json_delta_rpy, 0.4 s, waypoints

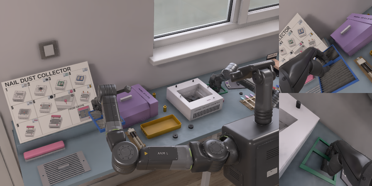R 714 -279 -4, 1 0 -100, 100 -5 1, 5, tips 17 31 107, 18 60 108, 6 43 74, -10 40 66, -21 39 60. L 580 474 169, 0 0 -100, -100 -1 0, 6, tips 15 -36 124, 24 -58 125, 6 -57 125, -10 -40 59, -20 -38 54. Base. Camera -550 809 1099, 75 -34 -57, -43 -90 -2

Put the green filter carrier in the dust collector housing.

{"right": {"position": {"x": -0.2, "y": 0.0, "z": -1.1}, "rotation": {"roll": 0.0, "pitch": 0.1, "yaw": 0.0}, "grip": 0.00, "thumb": {"thumb_x": 0.9, "thumb_y": 4.1, "thumb_z": -1.7}, "index": {"index_x": 1.0, "index_y": -4.6, "index_z": -1.7}, "middle": {"middle_x": 0.0, "middle_y": 0.0, "middle_z": -3.0}, "ring": {"ring_x": 0.0, "ring_y": 0.0, "ring_z": -3.0}, "little": {"little_x": 0.0, "little_y": 0.0, "little_z": -3.0}}, "left": {"position": {"x": 0.0, "y": -0.3, "z": 0.4}, "rotation": {"roll": 0.1, "pitch": 0.0, "yaw": 0.0}, "grip": 0.00, "thumb": {"thumb_x": 2.8, "thumb_y": -27.8, "thumb_z": -12.6}, "index": {"index_x": -2.3, "index_y": 12.8, "index_z": -5.0}, "middle": {"middle_x": -0.6, "middle_y": 13.4, "middle_z": -6.8}, "ring": {"ring_x": -0.2, "ring_y": -0.2, "ring_z": -0.1}, "little": {"little_x": 0.4, "little_y": 0.2, "little_z": 0.4}}, "base": {"forward": 0.0, "left": 0.1, "turn_left": 0.0}}
